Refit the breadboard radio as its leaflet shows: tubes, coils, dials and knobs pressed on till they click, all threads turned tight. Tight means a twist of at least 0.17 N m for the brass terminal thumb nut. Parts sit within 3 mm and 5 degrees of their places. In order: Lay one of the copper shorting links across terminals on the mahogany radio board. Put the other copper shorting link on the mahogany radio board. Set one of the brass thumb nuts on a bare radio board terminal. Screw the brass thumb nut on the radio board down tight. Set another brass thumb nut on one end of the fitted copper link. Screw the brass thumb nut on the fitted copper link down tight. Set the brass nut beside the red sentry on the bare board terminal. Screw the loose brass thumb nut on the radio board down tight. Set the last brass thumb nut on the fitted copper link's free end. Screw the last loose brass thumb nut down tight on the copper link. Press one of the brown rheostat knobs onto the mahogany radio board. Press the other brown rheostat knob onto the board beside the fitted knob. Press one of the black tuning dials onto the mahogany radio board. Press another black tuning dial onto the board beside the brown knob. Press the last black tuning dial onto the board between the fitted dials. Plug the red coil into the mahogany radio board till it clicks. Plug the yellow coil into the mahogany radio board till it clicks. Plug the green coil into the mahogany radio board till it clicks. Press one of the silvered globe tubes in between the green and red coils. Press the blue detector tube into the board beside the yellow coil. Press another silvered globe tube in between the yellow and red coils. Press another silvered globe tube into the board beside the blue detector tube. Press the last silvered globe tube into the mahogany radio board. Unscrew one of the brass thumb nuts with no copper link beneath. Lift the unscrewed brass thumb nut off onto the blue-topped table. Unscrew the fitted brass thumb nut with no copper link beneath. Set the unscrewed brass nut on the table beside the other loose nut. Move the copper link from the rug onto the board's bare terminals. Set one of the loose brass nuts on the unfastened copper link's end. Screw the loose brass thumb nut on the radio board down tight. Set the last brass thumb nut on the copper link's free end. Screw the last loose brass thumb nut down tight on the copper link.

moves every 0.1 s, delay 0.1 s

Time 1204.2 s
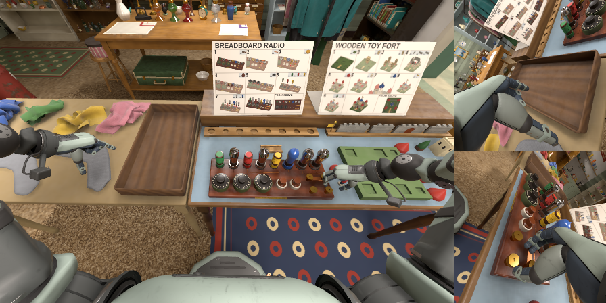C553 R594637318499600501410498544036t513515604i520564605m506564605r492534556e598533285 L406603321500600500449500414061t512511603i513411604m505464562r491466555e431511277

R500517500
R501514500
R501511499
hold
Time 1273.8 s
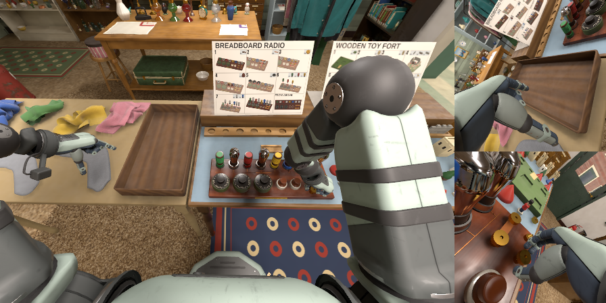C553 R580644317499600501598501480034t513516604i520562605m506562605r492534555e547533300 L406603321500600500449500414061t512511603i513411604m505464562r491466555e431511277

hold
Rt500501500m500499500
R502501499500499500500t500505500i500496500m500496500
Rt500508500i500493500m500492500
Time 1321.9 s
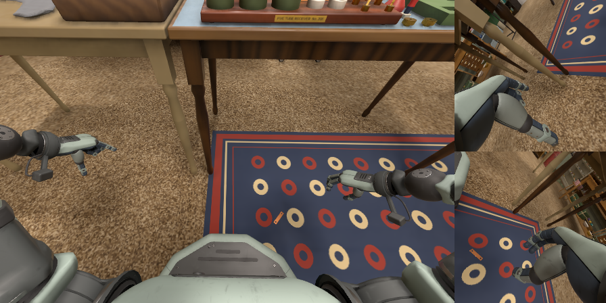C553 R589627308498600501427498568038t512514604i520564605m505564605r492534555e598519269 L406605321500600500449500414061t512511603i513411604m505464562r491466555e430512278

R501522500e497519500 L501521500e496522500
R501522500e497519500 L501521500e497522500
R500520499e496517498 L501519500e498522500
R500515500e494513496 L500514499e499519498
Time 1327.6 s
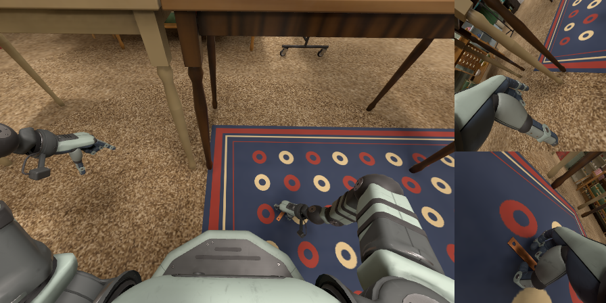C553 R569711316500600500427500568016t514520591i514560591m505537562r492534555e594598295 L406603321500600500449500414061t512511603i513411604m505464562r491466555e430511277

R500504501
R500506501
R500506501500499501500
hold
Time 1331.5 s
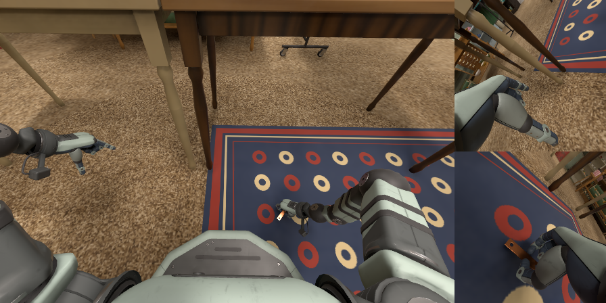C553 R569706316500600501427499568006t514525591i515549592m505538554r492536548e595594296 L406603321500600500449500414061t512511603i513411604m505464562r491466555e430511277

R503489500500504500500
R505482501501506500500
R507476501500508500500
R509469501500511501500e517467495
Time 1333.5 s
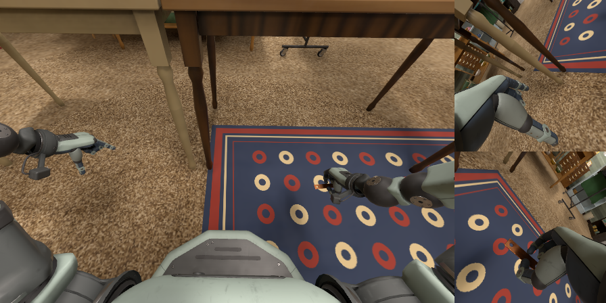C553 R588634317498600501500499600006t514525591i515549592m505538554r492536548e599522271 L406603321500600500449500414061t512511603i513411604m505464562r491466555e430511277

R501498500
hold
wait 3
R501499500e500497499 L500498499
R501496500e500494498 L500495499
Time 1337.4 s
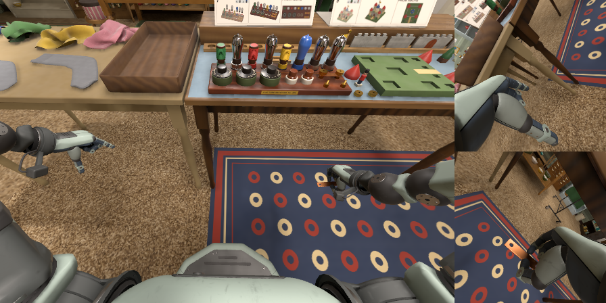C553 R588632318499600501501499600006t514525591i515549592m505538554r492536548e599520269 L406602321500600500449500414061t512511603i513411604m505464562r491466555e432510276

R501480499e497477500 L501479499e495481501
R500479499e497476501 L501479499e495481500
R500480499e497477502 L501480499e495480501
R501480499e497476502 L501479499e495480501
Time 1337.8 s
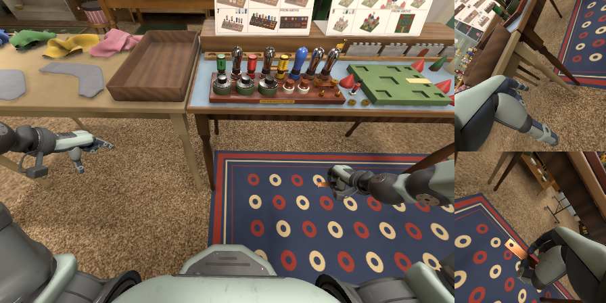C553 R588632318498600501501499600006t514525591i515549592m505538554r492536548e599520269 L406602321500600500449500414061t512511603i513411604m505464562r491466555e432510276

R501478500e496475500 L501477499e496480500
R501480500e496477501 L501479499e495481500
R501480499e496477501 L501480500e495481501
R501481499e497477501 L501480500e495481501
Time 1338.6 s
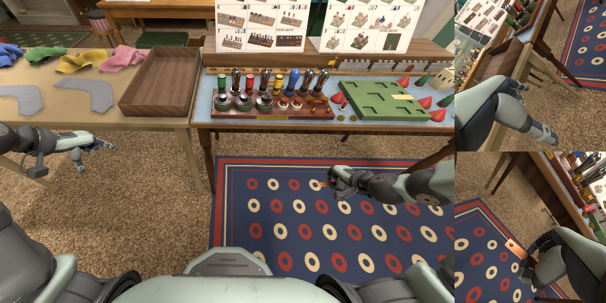C553 R588632318498600501501499600006t514525591i515549592m505538554r492536548e599520269 L406602321500600500449500414061t512511603i513411604m505464562r491466555e432510276

R501489500e499485504 L501488499e494488503
R501493499e497489502 L501491499e495492501
R501496499e496493500 L501495499e495497500
R501498499
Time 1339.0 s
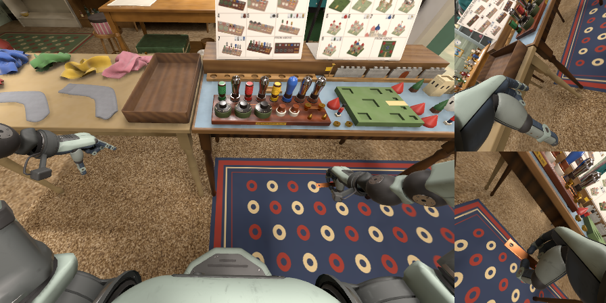C553 R588634318499600501501499600006t514525591i515549592m505538554r492536548e600521270 L406604321500600500449500414061t512511603i513411604m505464562r491466555e431511277

hold
hold
R501499499 L501498499
R501496499e496493501 L501495499e495497500
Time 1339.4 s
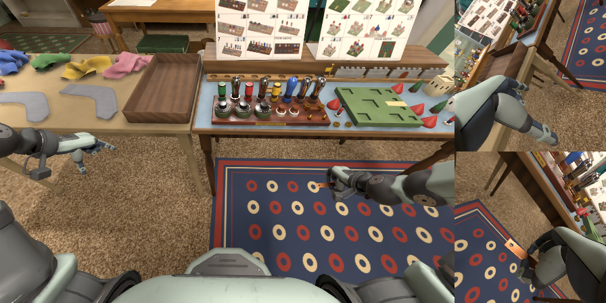C553 R588634318498600501501499600006t514525591i515549592m505538554r492536548e600521270 L406603321500600500449500414061t512511603i513411604m505464562r491466555e431511277

R501490499e497486502 L501489499e495490501
R501483499e497480502 L501482499e495483501
R501477499e495474500 L501477499e496479500
R501473499e493470497 L501472499e497477497
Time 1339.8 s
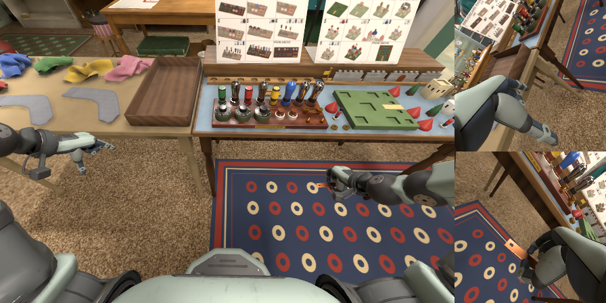C553 R588633318498600501501499600006t514525591i515549592m505538554r492536548e600522270 L406603321500600500449500414061t512511603i513411604m505464562r491466555e431512277

R501475499e494473498 L501474499e496479498
R501479499e495476501 L501478499e495481500
R501480499e496477502 L501480499e495481501
R501480499e497477502 L501480499e495481501
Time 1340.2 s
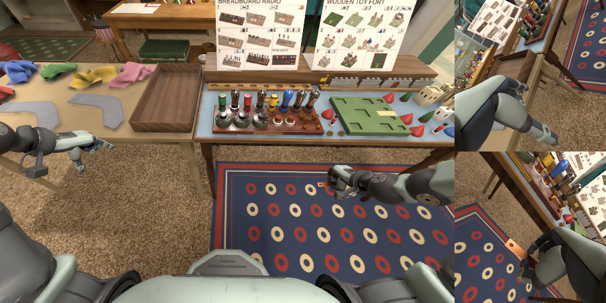C553 R588632318498600501501499600006t514525591i515549592m505538554r492536548e599521269 L406601321500600500449500414061t512511603i513411604m505464562r491466555e432511276

R501479499e496476501 L501478499e495480500
R501480500e496476501 L501479499e495481500
R501481500e497478502 L501480499e495482501
R501480499e497477501 L502480499e495481501
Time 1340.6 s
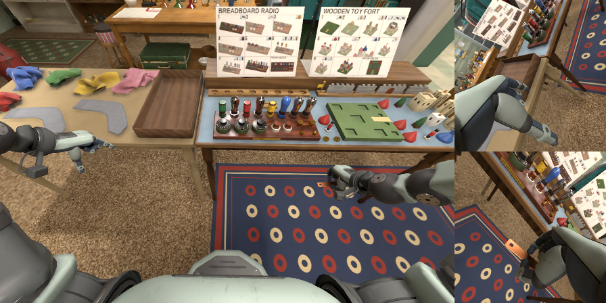C553 R588632318498600501501499600006t514525591i515549592m505538554r492536548e599521269 L406601321500600500449500414061t512511603i513411604m505464562r491466555e432511276

R501480499e496476501 L502479499e495480500
R501481499e496478502 L501480499e494481501
R501485499e499481505 L501485499e493484504
R501492499e500488505 L501491499e492489504
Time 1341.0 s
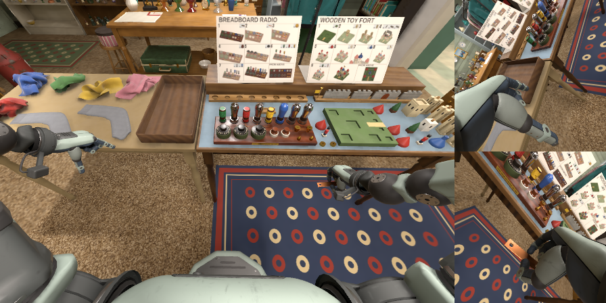C553 R588633318499600501501499600006t514525591i515549592m505538554r492536548e600520269 L406602321499600500449500414061t512511603i513411604m505464562r491466555e432510277

hold
hold
hold
hold
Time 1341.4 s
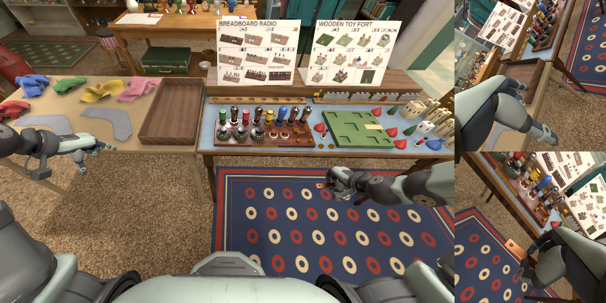C553 R588634318498600501501499600006t514525591i515549592m505538554r492536548e600521270 L406603321500600500449500414061t512511603i513411604m505464562r491466555e432511277

hold
B502500500
B509500500
B520500500
B531500500
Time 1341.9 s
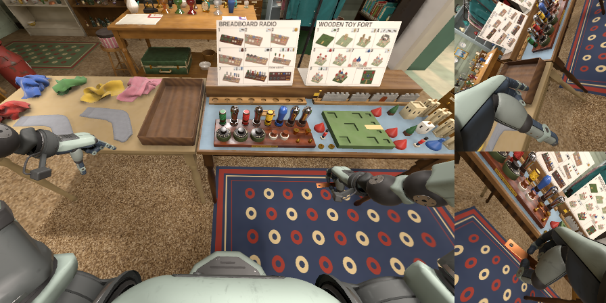C553 R588634318498600501501499600006t514525591i515549592m505538554r492536548e600521271 L406603321500600500449500414061t512511603i513411604m505464562r491466555e432511278

B540500500
B547499500
B552499500
B556500500
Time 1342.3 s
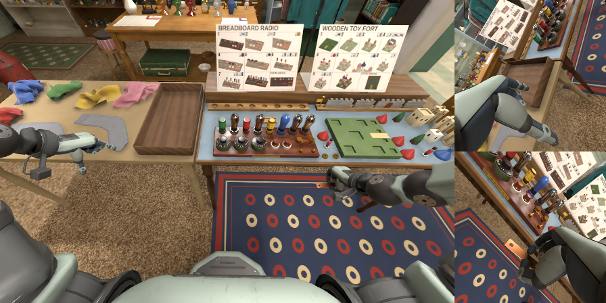C553 R588634318499600501501499600006t514525591i515549592m505538554r492536548e600521270 L406603321500600500449500414061t512511603i513411604m505464562r491466555e432511277

B556500500
B555500500
B553499500
B549499500
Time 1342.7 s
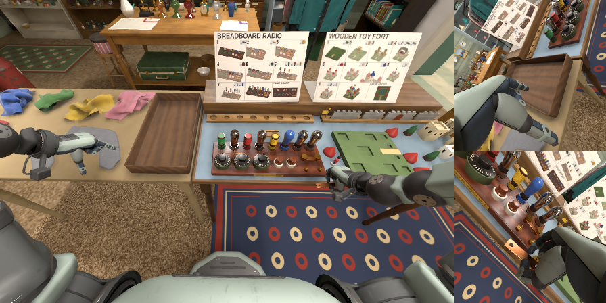C553 R588634317499600501501499600006t514525591i515549592m505538554r492536548e600521269 L406603321500600500449500414061t512511603i513411604m505464562r491466555e431511276

B542499500
B533500499
B524500499
B514500500
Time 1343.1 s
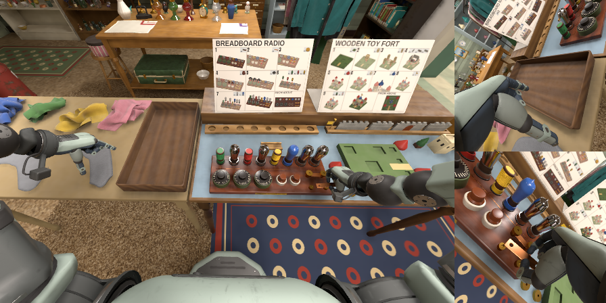C553 R588634317498600501501499600006t514525591i515549592m505538554r492536548e600521269 L406603321499600500449500414061t512511603i513411604m505464562r491466555e431511276

hold
hold
hold
hold
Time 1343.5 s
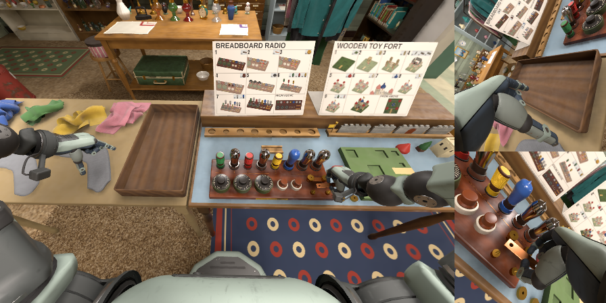C553 R588634317498600501501499600006t514525591i515549592m505538554r492536548e600521269 L406603321500600500449500414061t512511603i513411604m505464562r491466555e431511276

hold
L501501500
hold
hold
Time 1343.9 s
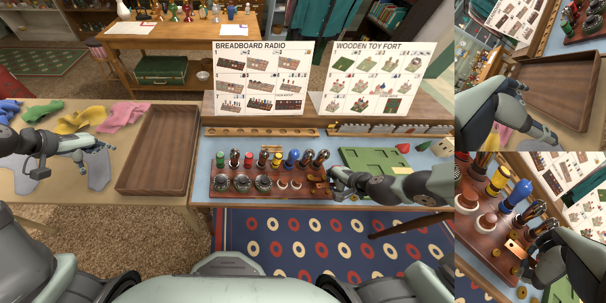C553 R588634318498600501501499600006t514525591i515549592m505538554r492536548e600521270 L406603321500600500449500414061t512511603i513411604m505464562r491466555e431511277

R502506499500500503500
R502511499499500505500
R503513499499500506500
R502513499499501506500
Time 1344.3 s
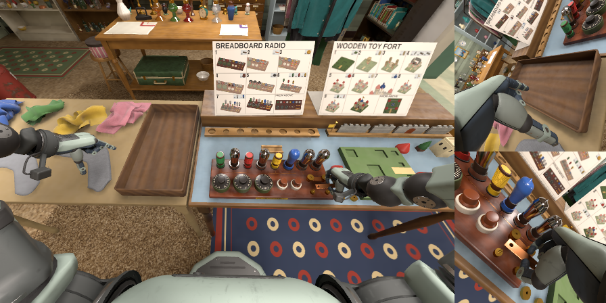C553 R588636318494600500501500600006t514525591i515549592m505538554r492536548e602523270 L406603321500600500449500414061t512511603i513411604m505464562r491466555e431511277

R502512499499501506500
R501512499498500506500
R502513499498500506500
R502512499499501506500
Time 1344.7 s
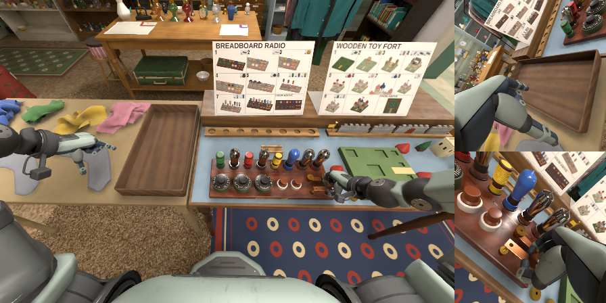C553 R588641317485599498502503600006t514525591i515549592m505538554r492536548e607529271 L406603321500600500449500414061t512511603i513411604m505464562r491466555e431511277

R502508499500501504500
hold
hold
hold
hold
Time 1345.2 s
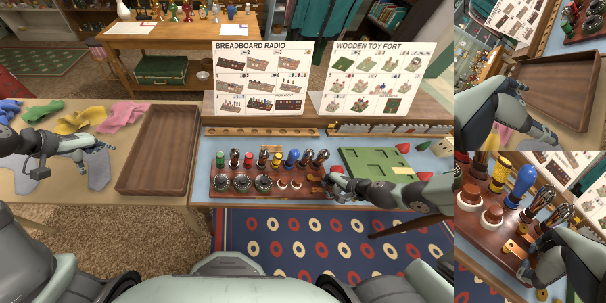C553 R588644317481598497503503600006t514525591i515549592m505538554r492536548e609532271 L406603321500600500449500414061t512511603i513411604m505464562r491466555e431511277

hold
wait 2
R501502499501498503500
R501503499502496505500
R501504499
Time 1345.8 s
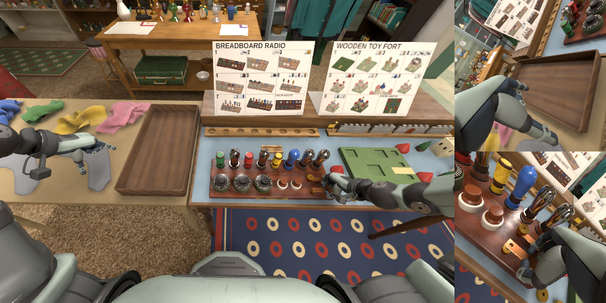C553 R588644317478597498500502600006t514525591i515549592m505538554r492536548e611534270 L406603321500600500449500414061t512511603i513411604m505464562r491466555e431511277

R501504499501499502500
R501504500
R501504499
R501504499
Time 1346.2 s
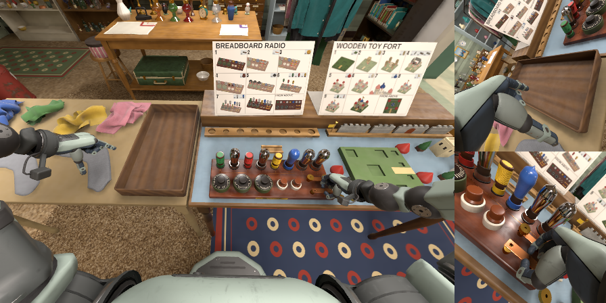C553 R588645318476597499499501600006t514525591i515549592m505538554r492536548e612535269 L406603321500600500449500414061t512511603i513411604m505464562r491466555e431511277

R501504499
hold
hold
hold
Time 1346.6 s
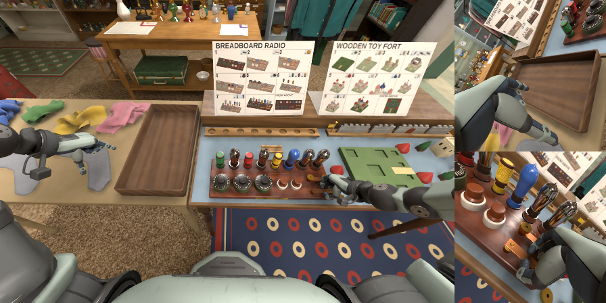C553 R588646318476597499499501600006t514525591i515549592m505538554r492536548e613536270 L406603321500600500449500414061t512511603i513411604m505464562r491466555e431511277

R500501499500502500500
R500501500500504500500
R500502500
R501503499
R501503499
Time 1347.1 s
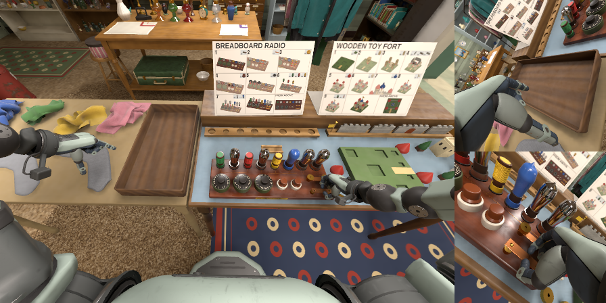C553 R588646318476597499502501600006t514525591i515549592m505538554r492536548e613536270 L406603321500600500449500414061t512511603i513411604m505464562r491466555e431511277

R501503499
R501503499
hold
hold
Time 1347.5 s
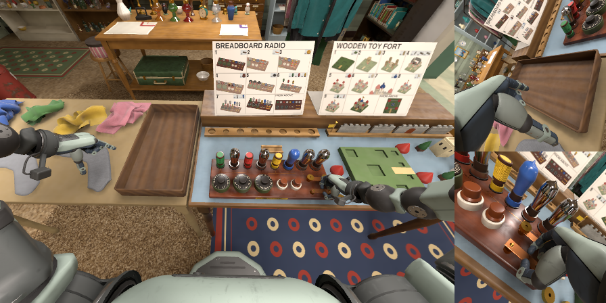C553 R588647318476597499502501600006t514525591i515549592m505538554r492536548e613537270 L406603321500600500449500414061t512511603i513411604m505464562r491466555e431511277

hold
R501502499
R501504498
hold
hold
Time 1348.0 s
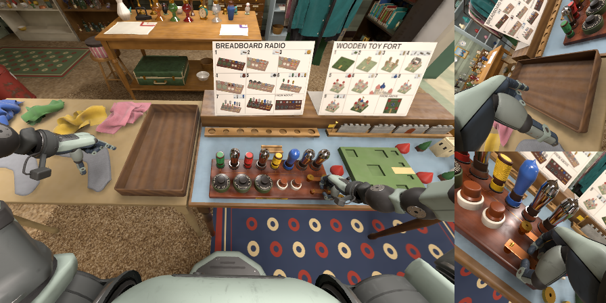C553 R588648318476597499502501600006t514525591i515550592m505538554r492536548e613538270 L406603321500600500449500414061t512511603i513411604m505464562r491466555e431511277

hold
Rt500502499i501497499
Rt500499500i500499500
Ri500501500
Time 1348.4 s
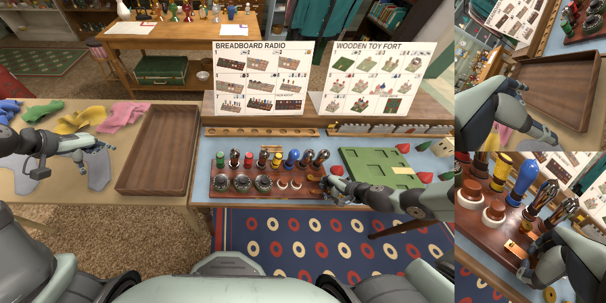C553 R588648318476597499502501600005t514526591i515550592m505538554r492536548e613538270 L406603321500600500449500414061t512511603i513411604m505464562r491466555e431511277

hold
Rt500498500i500501499
Rt500498500i500502500
Rt499495500i499506500
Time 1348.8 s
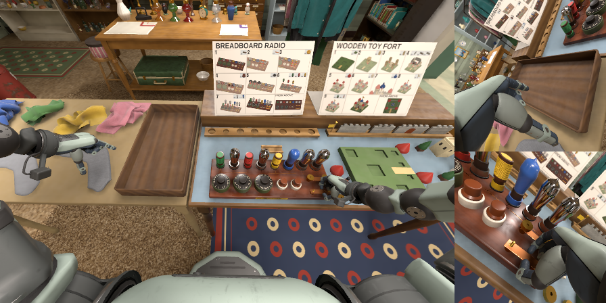C553 R588648317476597499502501600008t514524591i515551592m505538554r492536548e613538270 L406603321500600500449500414061t512511603i513411604m505464562r491466555e431511277

R501501500t499492500i498509500m500499504r500499503
Rt500494500i499508500m500499506r500499504
Rt500498500m500499506r500499505
Rm500500504r500499504
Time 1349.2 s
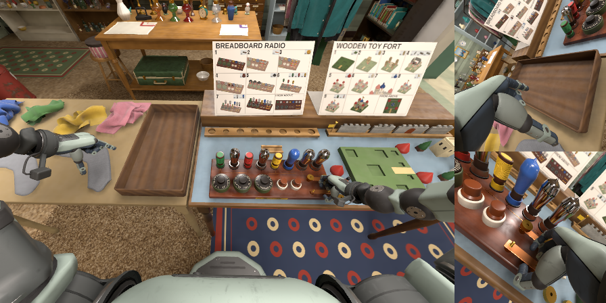C553 R588648318476597499502501600019t514517591i514560592m505536558r492534552e613538270 L406603321500600500449500414061t512511603i513411604m505464562r491466555e431511277

Rm500500503
Rr500500502
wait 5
R501497499
R501493499
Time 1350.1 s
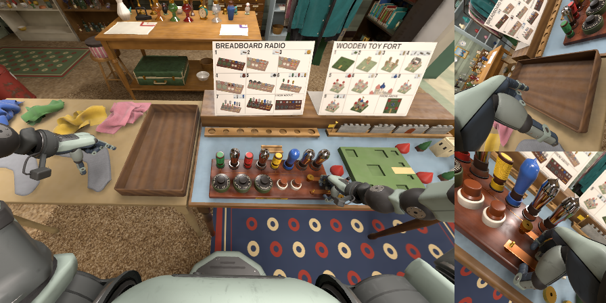C553 R588648318476597499502501600018t514518591i514561592m505536562r492534556e613538270 L406603321500600500449500414061t512511603i513411604m505464562r491466555e431511277

R501489499
R501486499500500499500
R502485498500500494500
R503486497501499488500
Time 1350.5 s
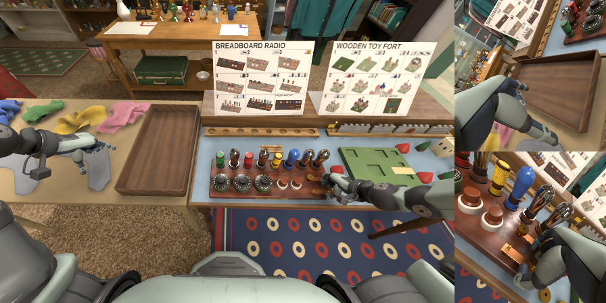C553 R588643318477597499502501600018t514518591i514561592m505536562r492534556e611533269 L406603321500600500449500414061t512511603i513411604m505464562r491466555e431511277

R504486497501499485500
R504487497501499485500
R503493497501499491500
hold
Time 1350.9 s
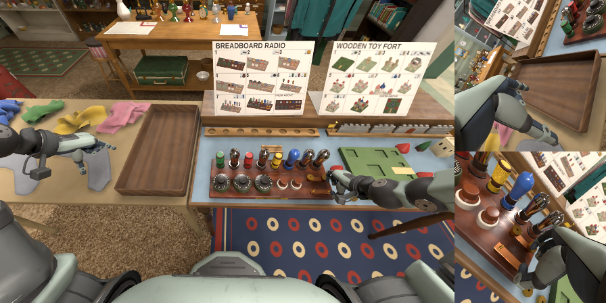C553 R590637316496600500501500600018t514518591i514561592m505536562r492534556e603524270 L406603321500600500449500414061t512511603i513411604m505464562r491466555e431511277

R502501499
R501501500500500500500
hold
hold
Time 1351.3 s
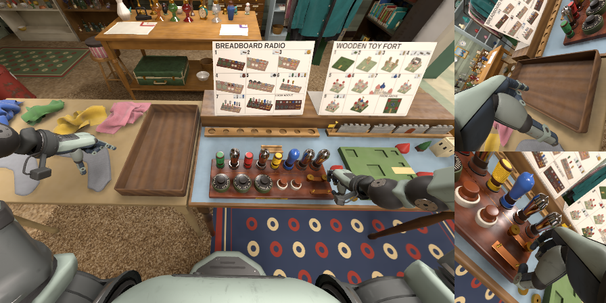C553 R590636316498600501501499600018t514518591i514561592m505536562r492534556e602523270 L406603321499600500449500414061t512511603i513411604m505464562r491466555e431511277

hold
Rt500498503i500503504m500500504
Rt501491510i501512511m499504519
Rt501480513i503521512m499520535
